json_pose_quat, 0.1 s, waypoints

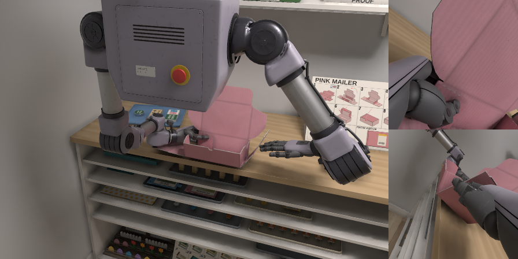R 333 -291 917, 7 35 -94, 19 92 35, 29, tips 56 104 74, 30 143 97, 5 153 102, -20 144 98, -44 123 85. L 457 43 916, 2 -98 -20, -100 -2 0, 2, tips 17 -49 119, 22 -67 125, 5 -65 124, -12 -62 122, -31 -62 110. Base. Camera -786 -328 1593, 85 29 -44, 33 -94 1
{"right": {"position": [0.333, -0.291, 0.917], "rotation": [0.019, 0.098, 0.979, 0.179], "gripper": 0.029, "thumb": [0.056, 0.104, 0.074], "index": [0.030, 0.143, 0.097], "middle": [0.005, 0.153, 0.102], "ring": [-0.020, 0.144, 0.098], "little": [-0.044, 0.123, 0.085]}, "left": {"position": [0.457, 0.043, 0.916], "rotation": [0.442, 0.555, -0.541, 0.451], "gripper": 0.002, "thumb": [0.017, -0.049, 0.119], "index": [0.022, -0.067, 0.125], "middle": [0.005, -0.065, 0.124], "ring": [-0.012, -0.062, 0.122], "little": [-0.031, -0.062, 0.110]}, "base": [0.000, 0.000, 0.000]}

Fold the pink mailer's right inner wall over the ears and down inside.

{"right": {"position": [0.336, -0.287, 0.919], "rotation": [0.014, 0.076, 0.981, 0.180], "gripper": 0.030, "thumb": [0.056, 0.103, 0.074], "middle": [0.005, 0.155, 0.100]}, "left": {"position": [0.453, 0.042, 0.908], "rotation": [0.447, 0.553, -0.546, 0.444], "gripper": 0.000, "thumb": [0.015, -0.074, 0.103], "index": [0.020, -0.040, 0.115], "middle": [0.005, -0.055, 0.120], "ring": [-0.012, -0.057, 0.120]}, "base": [-0.001, 0.001, 0.000]}
